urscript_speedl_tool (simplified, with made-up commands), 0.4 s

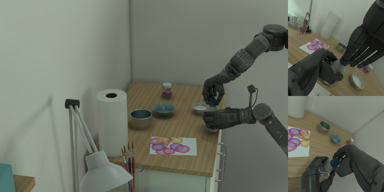R 266 844 1687, -1 100 -1, -78 0 63, 19, tips 9 31 123, 24 65 125, 3 66 126, -12 59 122, -27 62 109. L 262 896 1685, -43 38 82, 89 3 45, 42, tips 16 -13 124, 20 -69 126, 4 -71 125, -12 -69 121, -28 -65 109. Camera 972, -1 44 90, 100 1 0

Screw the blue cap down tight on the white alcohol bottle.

right: speedl(in_tool([0.002, 0.001, 0.000, -0.01, -0.01, 0.47]), a=5)
right: rq_move(244)
right: set_thumb([0.010, 0.000, 0.000])
right: set_index([0.000, 0.000, 0.000])
right: set_middle([0.001, -0.006, -0.004])
right: set_ring([0.000, 0.000, 0.000])
right: set_little([0.000, 0.000, 0.000])
left: speedl(in_tool([0.000, -0.001, -0.001, 0.00, 0.00, 0.00]), a=5)
left: rq_move(181)
left: set_thumb([0.000, 0.000, 0.000])
left: set_index([0.000, 0.000, 0.000])
left: set_middle([0.000, 0.000, 0.000])
left: set_ring([0.000, 0.000, 0.000])
left: set_little([0.000, 0.000, 0.000])
